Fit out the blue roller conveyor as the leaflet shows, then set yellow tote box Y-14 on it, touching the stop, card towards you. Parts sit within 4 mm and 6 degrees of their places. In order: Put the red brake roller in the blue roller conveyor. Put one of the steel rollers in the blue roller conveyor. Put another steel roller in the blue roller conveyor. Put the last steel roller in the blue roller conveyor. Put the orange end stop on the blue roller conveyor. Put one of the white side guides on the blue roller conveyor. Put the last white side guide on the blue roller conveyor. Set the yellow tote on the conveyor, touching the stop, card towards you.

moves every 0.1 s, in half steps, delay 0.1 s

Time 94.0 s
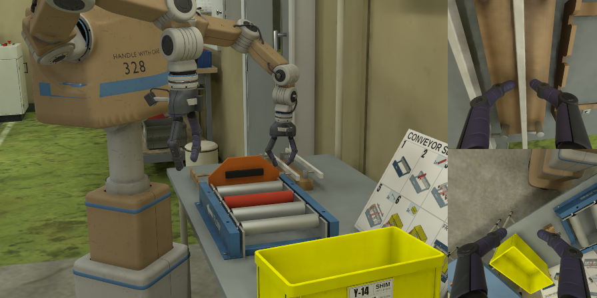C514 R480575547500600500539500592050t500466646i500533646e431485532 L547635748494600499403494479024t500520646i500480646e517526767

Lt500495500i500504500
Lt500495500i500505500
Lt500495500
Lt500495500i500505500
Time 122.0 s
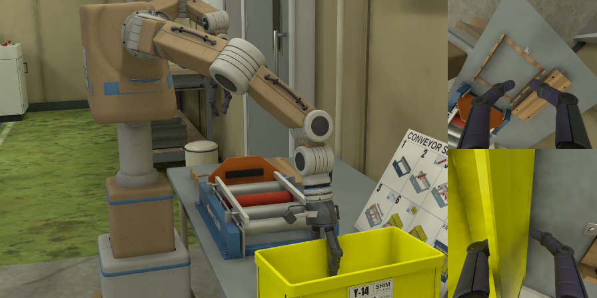C514 R552636538509596474468528590024t500480646i500520647e506529557 L496590762500600500558500582024t500521646i500480647e464497798

hold
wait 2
R498496500
hold
hold
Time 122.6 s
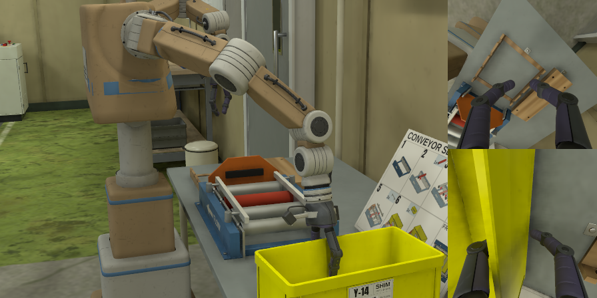C514 R552636538510596474468528590024t500480646i500520647e506529557 L496590762500600500558500582024t500521646i500480647e464497798

Rt500505500i500495500
hold
Rt500505500i500495500
Rt500505500i500495500
Rt500505500i500495500
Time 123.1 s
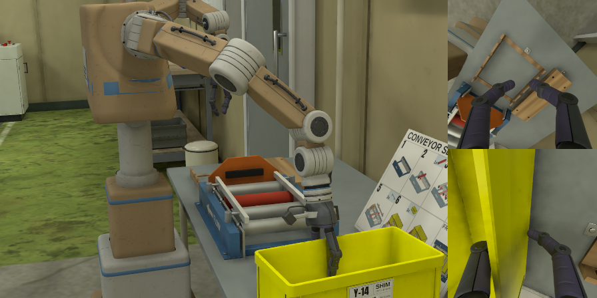C514 R552636538510596474468528590014t500485646i500515647e506529557 L496590762500600500558500582024t500521646i500480647e464497798

Rt500505500i500495500
Rt500505500i500495500
Rt500505500i500495500
Rt500501500i500494500
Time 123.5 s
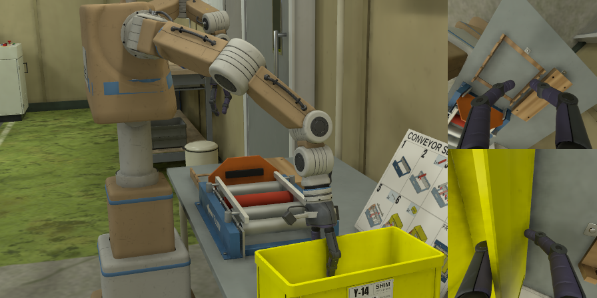C514 R552636538510596474468528590003t500490646i500510647e506529557 L496590762500600500558500582024t500521646i500480647e464497798

Rt500512494i500482491
Rt500524485i500466477
Rt500532477i500456463
Ri500458465
Rt500532478i500457465
R498488500i500458466
